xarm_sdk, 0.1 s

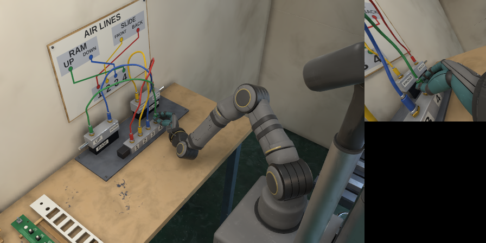R 635 -90 922, 97 17 -15, 18 -98 8, 8, tips 16 29 105, 17 50 106, 3 49 106. Base. Camera -116 695 1900, 46 -57 -68, -78 -62 0
arm.set_servo_cartesian([634.6, -90.3, 921.8, 152.2, -80.5, 38.1])
arm.set_gripper_position(80)
arm.move_thumb(16.2, 29.0, 104.7)
arm.move_index(16.6, 49.7, 105.7)
arm.move_middle(3.1, 48.7, 105.6)
base.move(0.0, 0.0, 0.0)

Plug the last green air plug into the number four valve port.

arm.set_servo_cartesian([635.6, -90.1, 922.7, 152.2, -80.7, 38.1])
arm.set_gripper_position(95)
arm.move_thumb(16.2, 27.9, 104.7)
arm.move_index(16.0, 51.2, 105.7)
arm.move_middle(3.1, 50.2, 105.6)
base.move(0.0, -0.1, 0.0)
